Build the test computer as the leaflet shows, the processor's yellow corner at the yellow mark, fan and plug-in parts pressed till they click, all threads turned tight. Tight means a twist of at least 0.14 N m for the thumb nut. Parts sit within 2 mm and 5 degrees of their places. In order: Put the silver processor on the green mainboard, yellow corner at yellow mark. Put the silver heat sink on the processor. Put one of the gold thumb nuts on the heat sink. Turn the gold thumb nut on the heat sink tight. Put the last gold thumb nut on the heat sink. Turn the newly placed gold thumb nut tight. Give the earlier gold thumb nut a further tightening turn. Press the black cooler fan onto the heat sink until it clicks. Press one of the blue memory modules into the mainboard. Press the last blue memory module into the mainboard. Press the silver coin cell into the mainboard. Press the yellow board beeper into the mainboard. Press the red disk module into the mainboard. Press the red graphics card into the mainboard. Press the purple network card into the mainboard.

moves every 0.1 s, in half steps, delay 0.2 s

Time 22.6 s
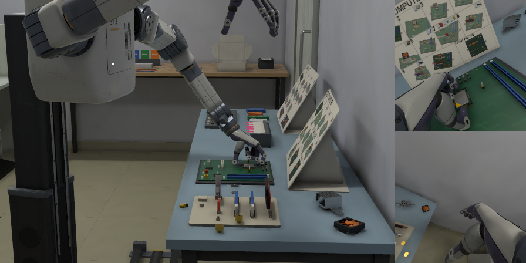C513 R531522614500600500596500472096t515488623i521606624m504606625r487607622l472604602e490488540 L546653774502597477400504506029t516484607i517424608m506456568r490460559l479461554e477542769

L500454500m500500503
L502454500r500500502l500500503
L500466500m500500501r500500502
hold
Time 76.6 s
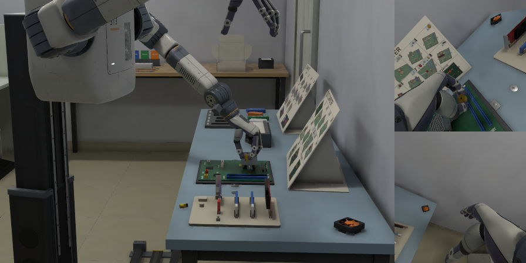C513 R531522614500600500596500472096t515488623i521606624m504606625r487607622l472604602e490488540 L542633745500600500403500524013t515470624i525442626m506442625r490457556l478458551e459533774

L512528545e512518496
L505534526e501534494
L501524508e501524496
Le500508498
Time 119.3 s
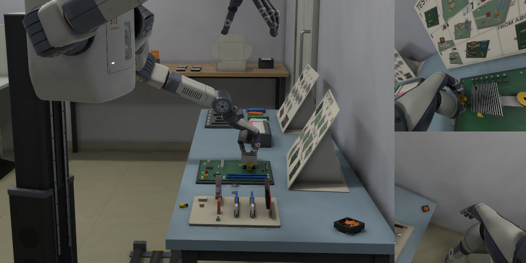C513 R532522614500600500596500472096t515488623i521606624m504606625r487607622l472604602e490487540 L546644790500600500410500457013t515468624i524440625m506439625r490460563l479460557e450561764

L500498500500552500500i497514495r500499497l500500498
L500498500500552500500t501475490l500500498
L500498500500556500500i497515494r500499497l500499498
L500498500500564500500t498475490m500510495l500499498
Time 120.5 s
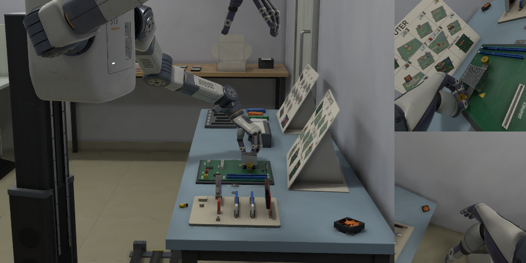C513 R532522614500600500596500472096t515488623i521606624m504606625r487607622l472604602e490488540 L546644790500600500414501551009t521465624i525440626m505443624r490457556l478458551e467564762

hold
Lt491473488
hold
Lt493474488i496516493
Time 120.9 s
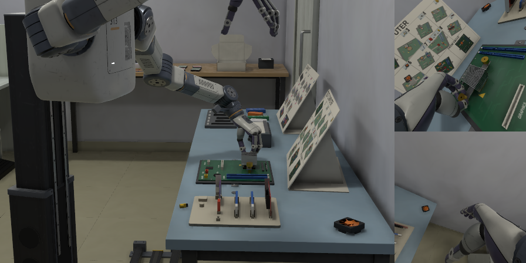C513 R532522614500600500596500472096t515488623i521606624m504606625r487607622l472604602e490488540 L546644790500600499414501551009t520466624i525440626m505443624r489457556l478458551e467564762

Lt495487496i498508498m501504498
L499498496t501500500i500499500m500499500
Lt501502500i501498500m500498500
L499498496t500504500i500496500m500496500
Lt497505500i500494500m500494500r500502502l500501502
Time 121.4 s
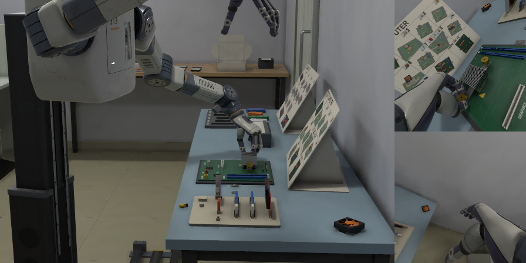C513 R532522614500600500596500472096t515488623i521606624m504606625r487607622l472604602e490488540 L546644790501600499414501551012t521467624i525439626m505442625r489457556l478458551e467564762

Lt495505500i499495500m501493500r500501504l500501503
Lt495503500i499498500r500502507l501502506
Lt497501500m501498501l501501504
Lr500501503
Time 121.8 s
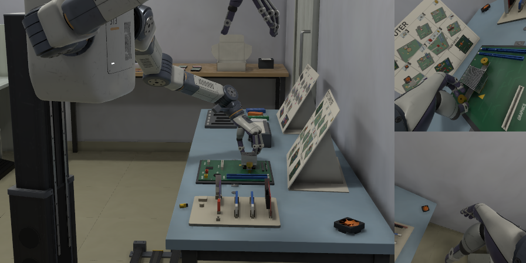C513 R531522614500600500596500472096t515488623i521606624m504606625r487607622l472604602e490488540 L546644789500600499414501552024t518473624i524433626m505434625r490458558l478459553e467564762

Lm501501500r500500502l500500502
Lr500500502
hold
Lr500500502l501500501
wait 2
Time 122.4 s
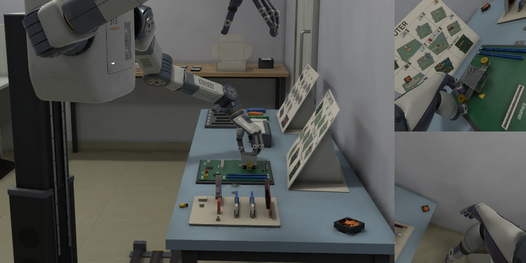C513 R531522614500600500596500472096t515488623i521606624m504606625r487607622l472604602e490488540 L546644790500600500414500551025t516473624i524434626m506434625r490459565l478460558e467564762

Ll500501501
Lt499501500i500499500m500498500
L499484496t499512500i500487500m500486500
L503460490500502500500t499524500i500475499m500475500
L508448467t500525500i500475499m500475500
L516454435500504500500
L520472409500506500500i500494500
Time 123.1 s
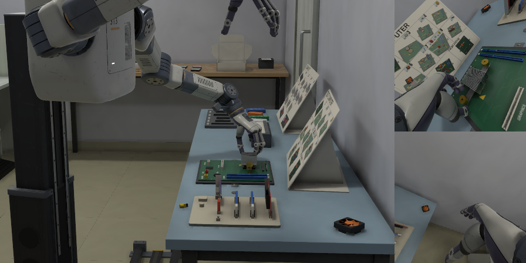C513 R532522614500600500596500472096t515488623i521606624m504606625r487607622l472604602e490488540 L546641789500600500414500552047t515483625i524422626m507421625r490459566l478461559e464563763

L526486396500508500500e485488508
L526496390500508500500e495492505
L528498389500508500500e506492503
L526500390498508500500e512496500
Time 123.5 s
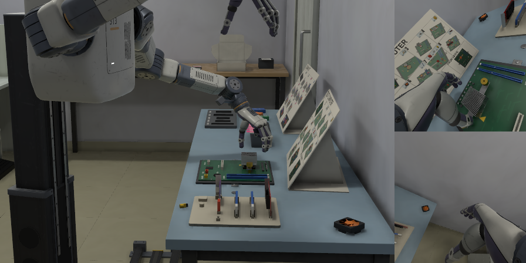C513 R531522614500600500596500472096t515488623i521606624m504606625r487607622l472604602e490488540 L550634774500600500416500555080t515501624i524406625m507406625r490459566l478461559e459559766

L526500392498508500500
L528498389498508500500
L530498389500506498500
L532498391500506498500
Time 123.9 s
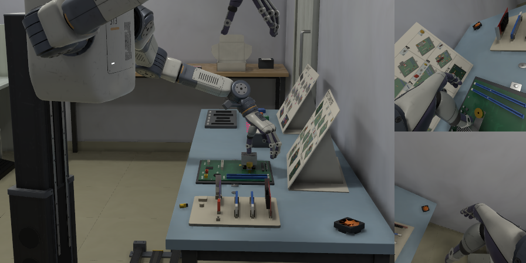C513 R531522614500600500596500472096t515488623i521606624m504606625r487607622l472604602e490488540 L555634753500600500419500559080t515501624i524406625m507406625r490459566l478461559e461558766

L531500389500506500500
L534498393500508500500
L534500393498508500500
L538498392498508498500
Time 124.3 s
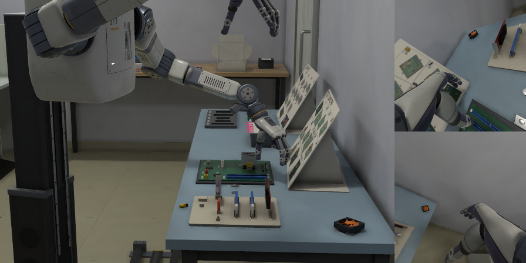C513 R531522614500600500596500472096t515488623i521606624m504606625r487607622l472604602e490488540 L561634731500600500422500563080t515501624i524406625m507406625r490459566l478461559e468559764

L538498394500506500500
L540498392500506500500
L540498396500506500500
L544500395500508498500
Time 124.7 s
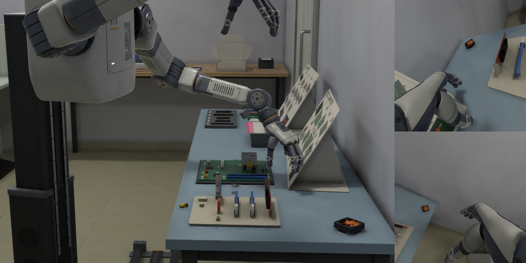C513 R531522614500600500596500472096t515488623i521606624m504606625r487607622l472604602e490488540 L568634711500600500425500566080t515501624i524406625m507406625r490459566l478461559e477567757

L545500397500508498500
L546500395500506500500
L548498395500506500500
L549498397500506500500
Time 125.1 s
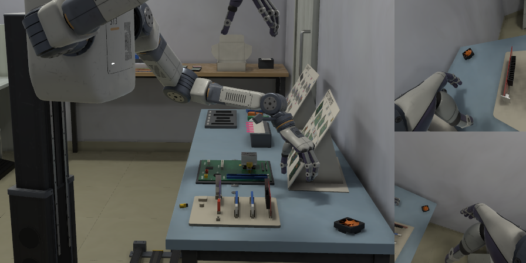C513 R531522614500600500596500472096t515488623i521606624m504606625r487607622l472604602e490488540 L576634691500600500429500570080t515501624i524406625m507406625r490459566l478461559e488576745

L549498399500508498500
L549498397500506498500
L551498398500506500500
L551500396500506500500
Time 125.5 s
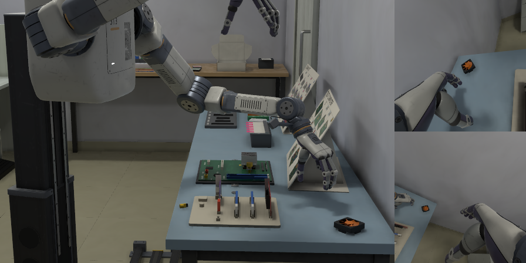C513 R531522614500600500596500472096t515488623i521606624m504606625r487607622l472604602e490488540 L585633671500600500432500573080t515501624i524406625m507406625r490459566l478461559e500580729

L551500398500508500500
L547506401500506498500
L544514409500506498500
L533528431
